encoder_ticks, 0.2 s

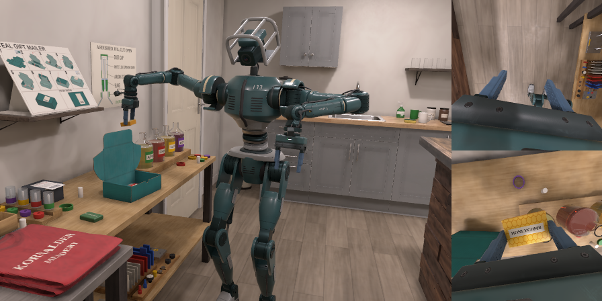R joints 60 118 -65 104 97 -84 60, 230 -613 292, -2 -10 -99, -95 -32 5, 79. L joints 99 72 -106 116 80 -74 44, 437 329 221, 21 0 -98, -1 -100 -1, 76. Torso joints 437. Base. Camera 1818 753 574, -88 -44 -20, -45 89 4
2729,3386,1304,3226,3148,1091,2731,79,3175,2868,843,3366,2964,1211,2554,76,437,0,0,2048

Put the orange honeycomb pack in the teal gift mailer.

2764,3404,1318,3326,3233,1088,2859,70,3195,2866,819,3365,2967,1220,2554,76,438,0,0,2048
